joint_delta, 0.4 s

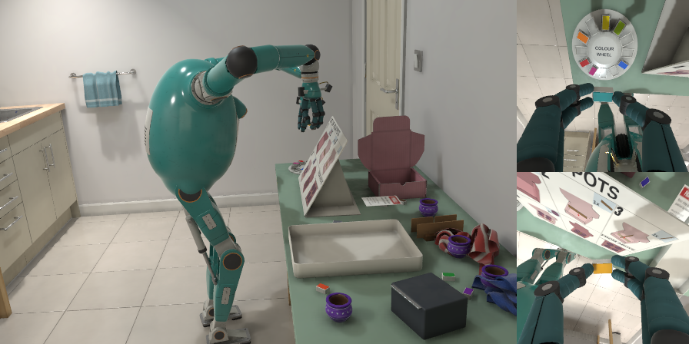R joints 106 110 -88 122 107 -87 112, 338 -402 301, 0 0 -100, 21 -98 0, 25, tips 0 -22 145, 12 20 146, -12 20 146. L joints 106 32 -88 83 -73 84 -35, 446 9 195, -15 6 -99, -26 -97 -2, 26, tips 0 22 145, 12 -21 146, -12 -21 146. Torso joints 471. Base. Camera -234 -1960 660, 22 93 -30, 97 -25 -7

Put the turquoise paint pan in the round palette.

R500501500500500500499485t500511497i500492497m500492497 L417376464344436432453485t500490497i500507498m500507499 B500500500
